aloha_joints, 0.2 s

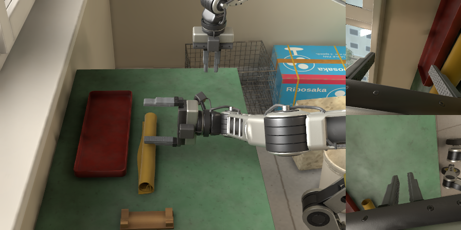R joints 104 33 -109 77 -76 81 -58, 534 -193 892, 0 0 -100, -99 -16 0, 18. L joints 84 11 -123 77 -7 -80 35, 660 84 888, 99 17 3, 3 0 -100, 110. Torso joints 329. Base. Camera 440 992 1631, 14 -78 -61, -99 -17 0
[1.474, 0.184, -2.146, 1.336, -0.113, -1.393, 0.618, 1.00, 1.807, 0.570, -1.903, 1.336, -1.327, 1.420, -1.020, 0.16, 0.329, 0.000, 0.000, 0.000]

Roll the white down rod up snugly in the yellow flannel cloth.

[1.445, 0.162, -2.150, 1.263, -0.127, -1.357, 0.635, 1.00, 1.807, 0.569, -1.903, 1.336, -1.327, 1.420, -1.020, 0.16, 0.329, 0.000, 0.000, 0.000]
